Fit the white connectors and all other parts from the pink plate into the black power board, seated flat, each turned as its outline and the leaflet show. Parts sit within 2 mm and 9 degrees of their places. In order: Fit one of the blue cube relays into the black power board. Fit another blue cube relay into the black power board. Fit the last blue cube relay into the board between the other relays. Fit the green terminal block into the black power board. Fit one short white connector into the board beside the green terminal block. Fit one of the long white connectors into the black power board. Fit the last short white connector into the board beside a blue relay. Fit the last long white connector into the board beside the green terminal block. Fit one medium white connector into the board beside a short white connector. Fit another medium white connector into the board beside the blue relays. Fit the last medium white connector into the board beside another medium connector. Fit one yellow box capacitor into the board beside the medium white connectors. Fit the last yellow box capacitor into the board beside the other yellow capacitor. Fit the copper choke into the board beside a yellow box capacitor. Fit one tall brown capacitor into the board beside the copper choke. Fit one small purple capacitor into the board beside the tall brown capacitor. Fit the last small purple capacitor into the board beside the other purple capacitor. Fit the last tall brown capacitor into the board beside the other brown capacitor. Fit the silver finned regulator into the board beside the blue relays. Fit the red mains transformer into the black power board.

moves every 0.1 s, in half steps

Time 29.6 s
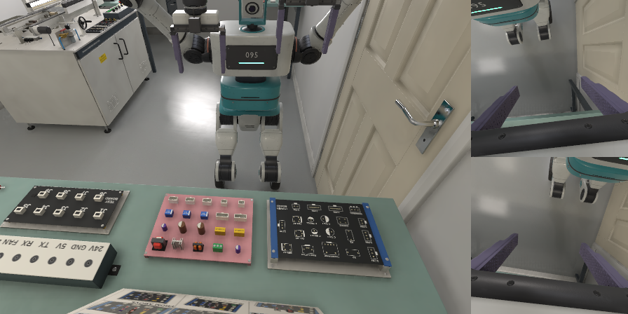C543 R472588446500600500600500495128e414537490 L550571440500600500600500495128e605529485

hold
B501500497
B504500488
B508500477
B513500465
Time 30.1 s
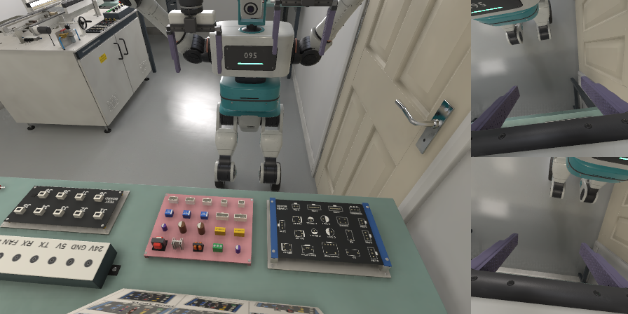C543 R469588446500600500600500492128e412537493 L547571438500600500600500492128e604529480

L498500498 B517499455
R498500500 B520499446
B522499438
B525498431
B527498426
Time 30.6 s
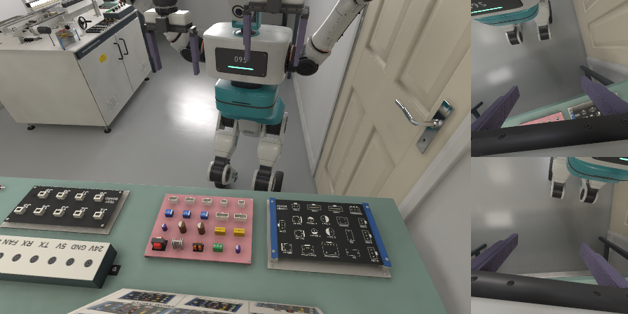C543 R449588448500600500595500468128e405537505 L522571421500600500595500468128e590529452

B528498424
B528498423
B527498423
L498500500 B526498426
B525498430
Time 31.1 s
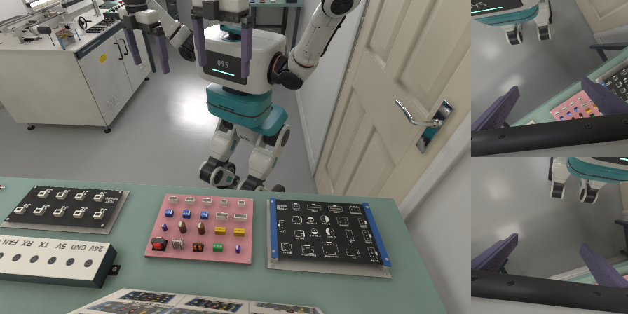C543 R426588456500600500582500442128e400537523 L488571409500600500582500442128e562529420

B523499436
B520499443
B517499452
B514499462
L502500500 B510500474
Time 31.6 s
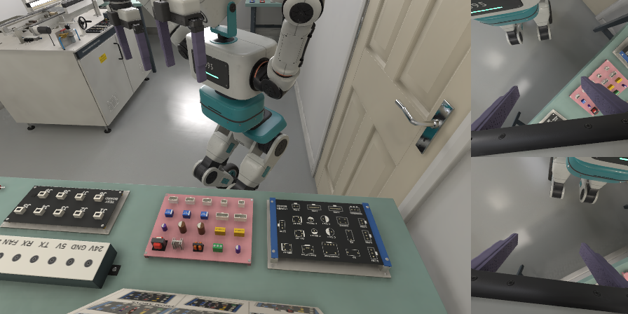C543 R413588465500600500569500428128e400537537 L465571407500600500570500428128e537529402

B505500485
R502500498 L504500499 B503500497
B507500510
B515501525
L499502496 B524501538
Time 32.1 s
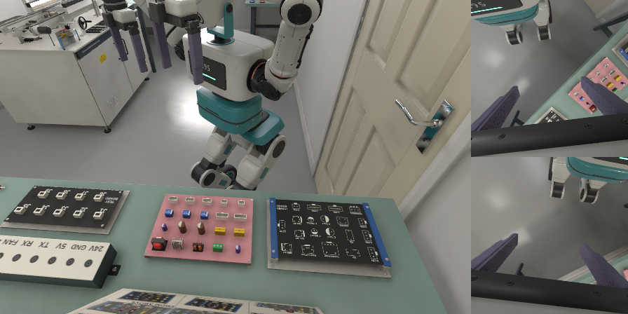C543 R410588458500600500572500430128e397537532 L465571402500600500572500431128e535529400

B532501550
R500500498 B538502560
B542503567
R502500498 L502500498 B545503571
L502500500 B546503573
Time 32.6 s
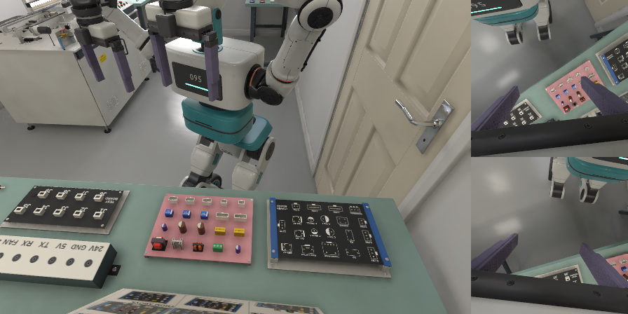C543 R407588420500600500587500450128e377537491 L474571379500600500587500450128e542529394

B545503572
R502500500 B542503568
B537502560
B531502551
B524501539
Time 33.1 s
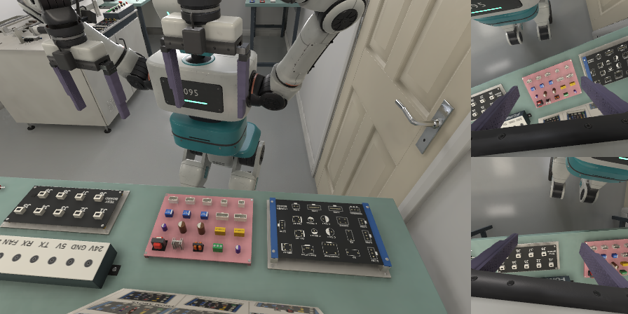C543 R412588387500600500595500469128e367537445 L486572361500600500595500470128e551529390

B516500526
R498500502 B508500512
R497500505 L496498503
hold
L500500500
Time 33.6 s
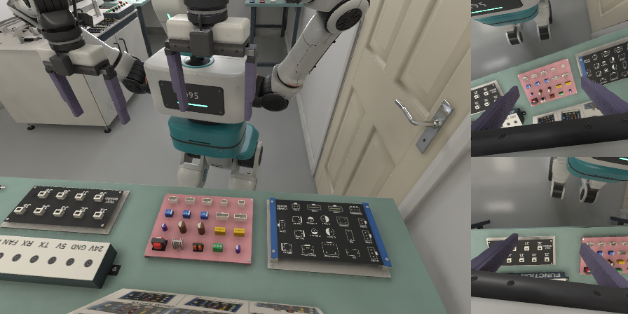C543 R414588380500600500597500474128e366537436 L489571358500600500597500474128e553529389

hold
hold
hold
L489500496
L478500490
L458506482500498500500
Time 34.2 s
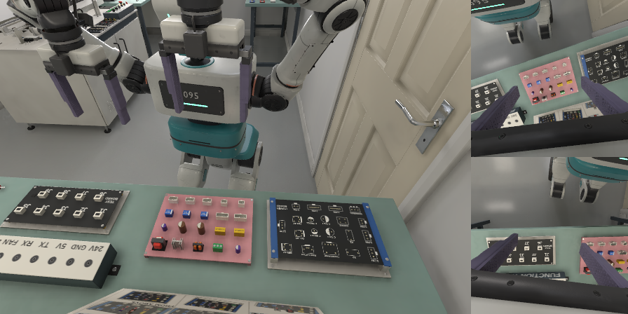C543 R414588380500600500597500474128e366537436 L486572356500600500597500474128e550528388

L442514475500494500477
L428532470500492500500e436498478
L422550467500492500460e436504476
L426568470498492500463e445510472
L437580472498490502460e456514472
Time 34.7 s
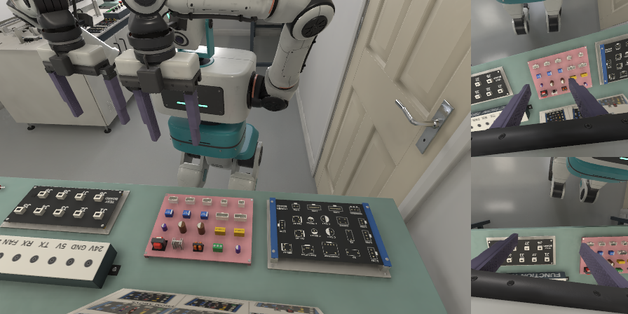C543 R414588380500600500597500474128e366537435 L467584349501600500598499482068e534529382

L448588478498490502473e466516474
L455594481498490502472e470518474
L464598485500492500500e474520475
L471600488500492500500e478522474
L478604490498494502500e483522475
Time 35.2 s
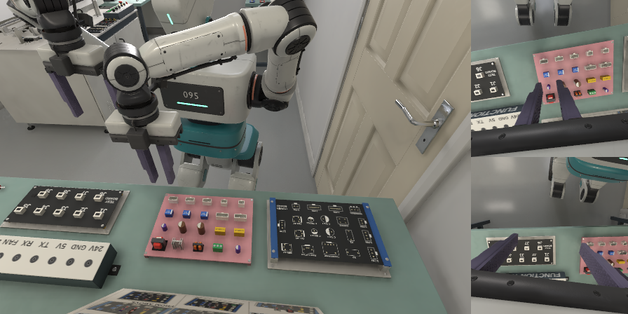C543 R414588380500600500597500474128e366537435 L456611344501600500600499490029e525535374

L484602493498496502500e485522477
L491588496e487520478
L496572499e490518482
L498550500e493512487
L500532500e496508493
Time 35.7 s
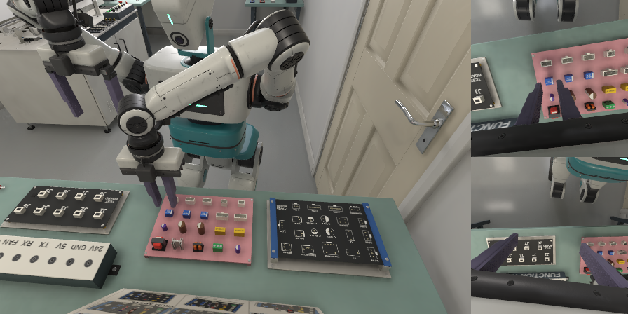C543 R414588380500600500597500474128e366537436 L454631343500600500600500491029e521540369

L500514500
L500504500
hold
hold
L500516498
L497532496
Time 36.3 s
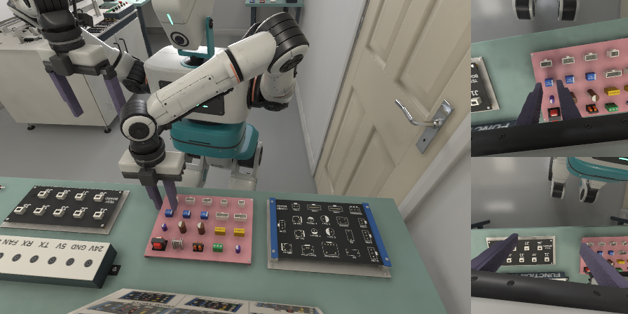C543 R414588380500600500597500474128e366537435 L454634343500600500600500491029e521541368

L498538498
L500534500e503522477
L500524500
L500514500
L500506500
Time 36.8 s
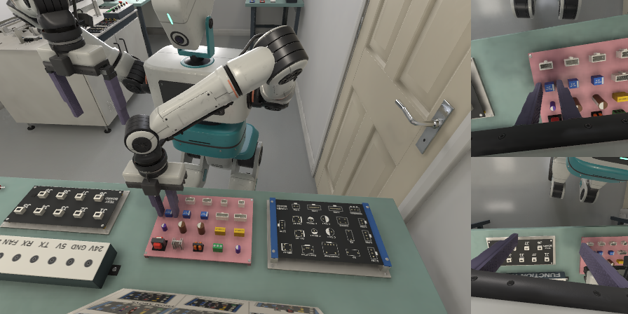C543 R414588380500600500597500474128e366537435 L454641343500600500600500491029e520545364

hold
hold
L500500500500500500484
hold
hold
hold
hold
hold
L500500500500500500493
L500500500500500500504
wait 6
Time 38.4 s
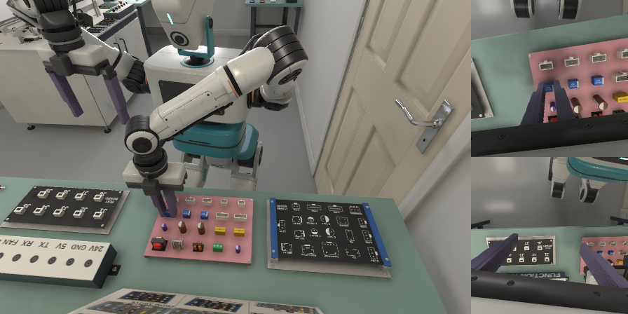C543 R414588380500600500597500474128e366537435 L454641343500600500600500491018e520545364

L500488500
L504474499500498500500
L519462494500494500500
L534456489502484500500
L550462484502462500500
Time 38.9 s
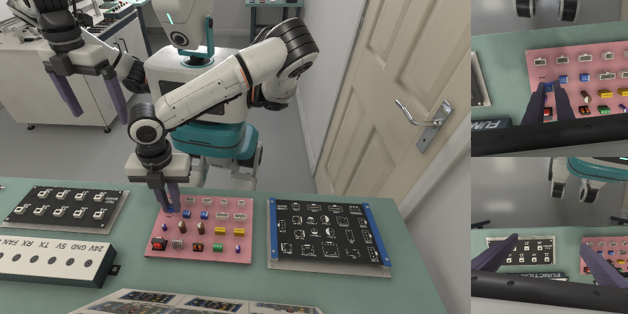C543 R414588380500600500597500474128e366537435 L459632341500600500600500501018e525542366

L559474480500440500500e557500500
L559484480500430500500e562510493
L557490480502428500500e556512493
L553494481500430498500e550512496
L552498483500430498500e546512497
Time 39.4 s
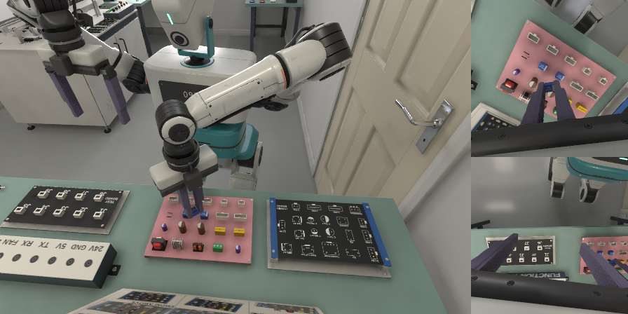C543 R414588380500600500597500474128e366537436 L475629336500600500579500562018e541544365

L550498484500430500500e547514499
L548500484500428500500e546518497
L546500484500428500500e542520497
L546500484502430500500e540520498
L546500484502430500500e540524498
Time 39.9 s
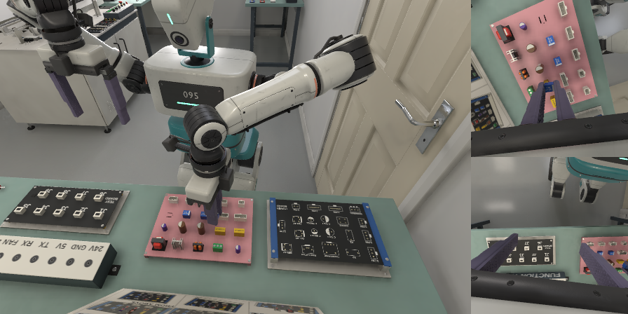C543 R414588380500600500597500474128e366537436 L488629331499600501523500597018e553549365

L546500484500430498500e537520501
L546500484500430498500e537518503
L546500484500428498500e536516505
L548500484500428500500e536520507
L548500484500430500500e536520507
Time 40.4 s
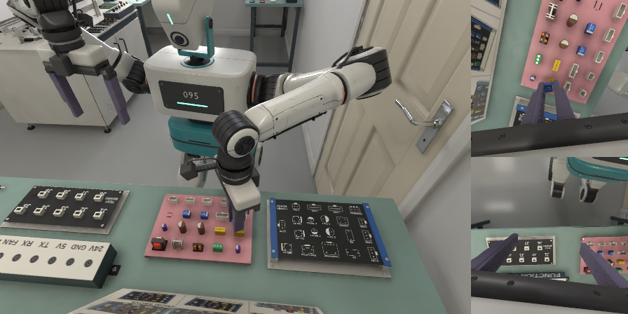C543 R414588380500600500597500474128e366537436 L500629327500600500457500590018e564554365

L547500482500430500500e531514510
L549500482500430498500e532518508
L552500483500430498500e532522508
L554502483500428500500e535526509
L559504480500428500500e533524512
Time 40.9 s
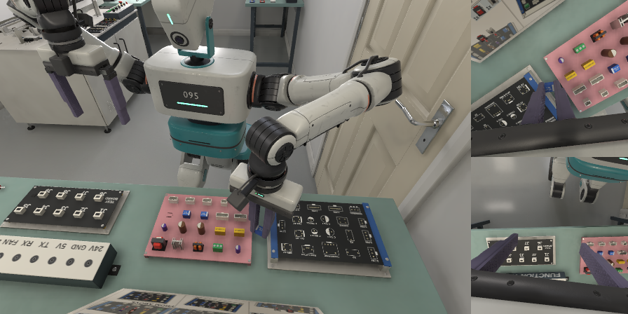C543 R414588380500600500597500474128e366537435 L514629322500600500410499544018e573560368

L561504479500432498500
L561504479500446498500e531524512
L557506480500464500500e530532508
L542514485500482500500e520522506
L523516493
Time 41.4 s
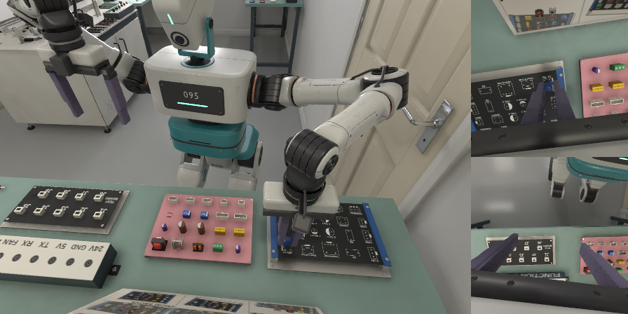C543 R414588380500600500597500474128e366537436 L528632317500600500400500509018e581567371

L507510496
hold
L500502500
hold
hold
L498510502
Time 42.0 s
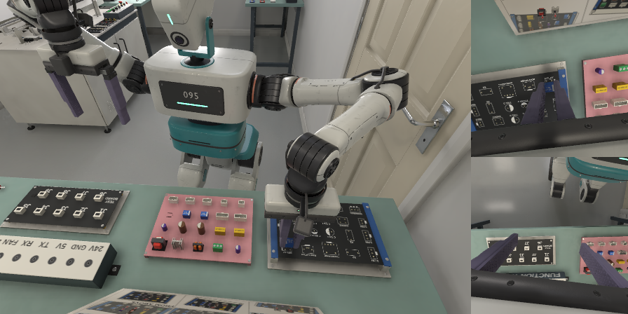C543 R414588380500600500597500474128e366537436 L529633317500600500400500509018e581567371

L498518502
L500520502
L500518500
hold
hold
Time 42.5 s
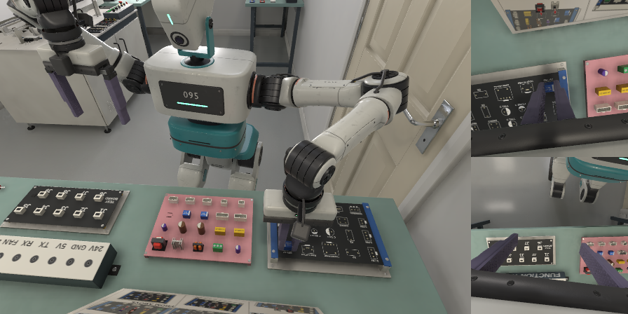C543 R414588380500600500597500474128e366537435 L529637317500600500400500509018e582569370

hold
L500502500500498500510
L500502500500498500507
hold
hold
L500488500
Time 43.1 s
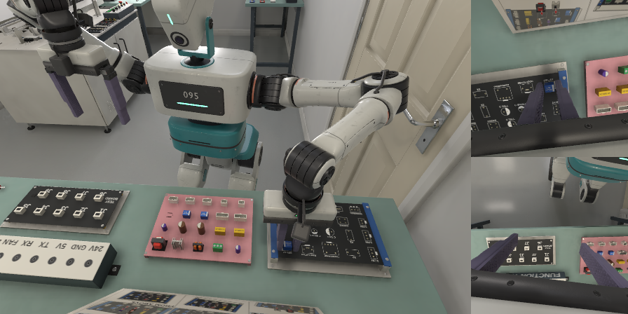C543 R414588380500600500597500474128e366537435 L529637317500600500400500508025e582569370

L500468500
L489450504500510500500
L470438512500526500500
L443446522500544500500
L417474531500560500500e459470482
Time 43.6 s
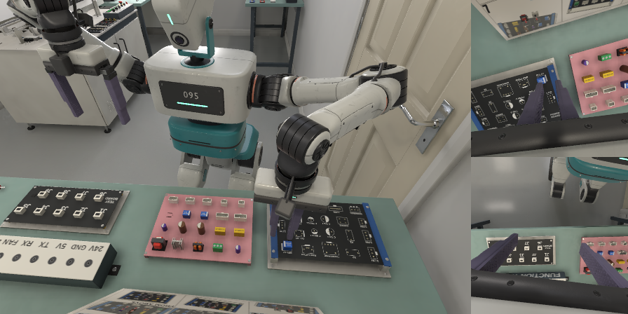C543 R414588380500600500597500474128e366537435 L524626319500600500402500521025e578564370

L405496536500568500500
L407500535500570500500
L411500535500570500500
L413500534500570502500
L413502534502570502500
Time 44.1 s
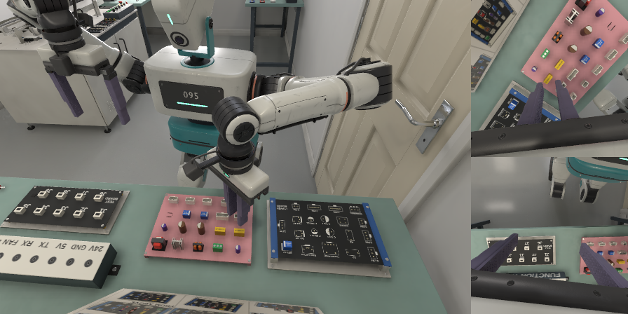C543 R414588380500600500597500474128e366537435 L497624330500600500440501580025e565560363

L411502535500570502500e438488476
L407508535500568502500
L402518539500568500500
L409534535500558500500
L426546527500540502500
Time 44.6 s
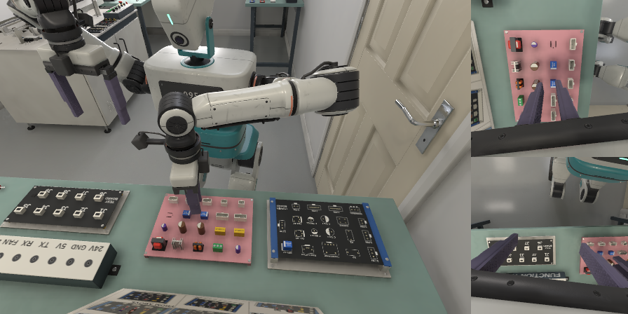C543 R414588380500600500597500474128e366537435 L472628340501600500499500600025e545559355

L453546518500520502500
L479538508500508502500
L494524501
L500512500
hold
